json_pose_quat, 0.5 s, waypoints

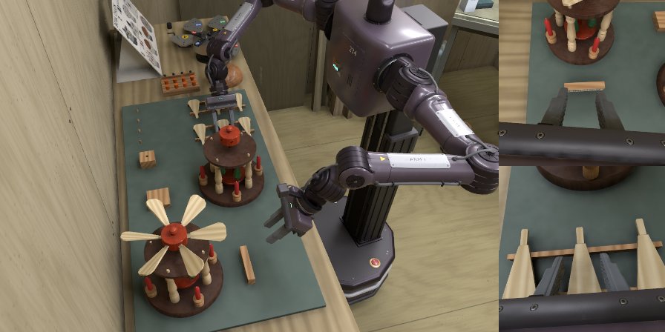R 462 -211 35, 9 63 -77, 99 -13 1, 48. L 529 379 197, 59 -16 -79, -26 -96 0, 37. Base. Camera 810 979 1127, -24 -65 -72, -94 35 0
{"right": {"position": [0.462, -0.211, 0.035], "rotation": [0.222, -0.707, -0.619, -0.259], "gripper": 0.048}, "left": {"position": [0.529, 0.379, 0.197], "rotation": [0.043, 0.938, -0.125, 0.322], "gripper": 0.037}, "base": [0.000, 0.000, 0.000]}

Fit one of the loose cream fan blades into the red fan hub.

{"right": {"position": [0.463, -0.211, 0.035], "rotation": [0.225, -0.708, -0.618, -0.257], "gripper": 0.000}, "left": {"position": [0.529, 0.379, 0.196]}, "base": [-0.001, 0.000, 0.000]}
